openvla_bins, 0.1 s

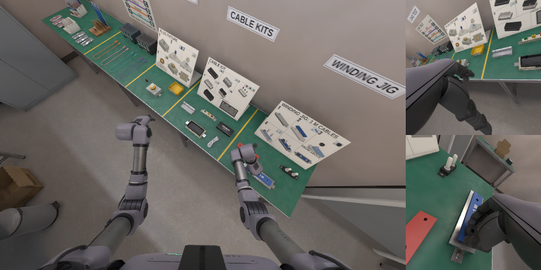R 332 221 902, 0 36 93, 70 66 -26, 24, tips 15 26 125, 22 64 126, 5 65 125, -12 43 56, -28 40 51. L -309 -39 800, 0 36 93, -2 93 -36, 96, tips 15 12 123, 26 -105 124, 5 -106 125, -16 -106 122, -40 -102 103. Base. Camera 968, 0 -36 -93

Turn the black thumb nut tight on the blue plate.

128 128 128 128 121 110 64 128 128 128 128 129 128 128 129 128 128 128 128 128 128 128 128 128 128 128 128 128 255 128 128 128 128 128 128 128 128 128 128 128 128 128 128 128 128 128 128
